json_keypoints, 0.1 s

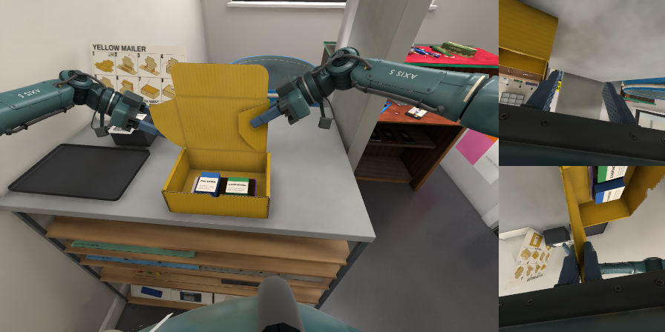R 565 37 1027, -4 82 -57, -100 -4 1, 8. L 608 293 968, 22 -79 -58, 96 27 0, 64. Base. Head 6 43. Camera 112 8 1301, 73 7 -68, 10 -100 0
{"right": {"points": [569.6, -60.9, 1095.6, 578.4, 37.7, 1026.4, 550.9, 36.6, 1026.8]}, "left": {"points": [582.4, 387.1, 1037.1, 649.0, 304.0, 967.5, 567.9, 281.5, 967.7]}, "base": [0.0, 0.0, 0.000], "head": [0.100, 0.749]}

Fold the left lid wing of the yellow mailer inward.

{"right": {"points": [569.5, -60.3, 1094.8, 575.4, 38.0, 1025.5, 555.2, 37.3, 1025.7]}, "left": {"points": [564.3, 370.2, 1040.2, 626.2, 283.4, 970.8, 543.9, 265.3, 971.2]}, "base": [0.0, 0.1, 0.000], "head": [0.101, 0.750]}
